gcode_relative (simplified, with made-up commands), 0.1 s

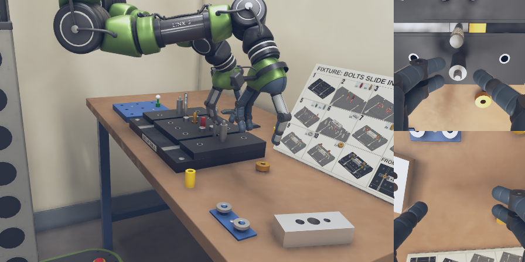R 381 -461 173, 0 0 -100, -12 99 0, 73, tips 0 -46 146, 12 44 147, -12 45 147. L 452 -209 118, -2 1 -100, 100 -9 -2, 31, tips 0 25 145, 12 -24 146, -12 -24 147. Base. Camera -77 -1020 413, 45 83 -33, 88 -46 5

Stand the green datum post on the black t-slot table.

T1 G91 G1 X0.0 Y0.0 Z0.0 A0.0 B0.0 C0.0 S73.7
T2 G91 G1 X-0.5 Y19.5 Z10.8 A0.0 B0.0 C1.8 S31.5
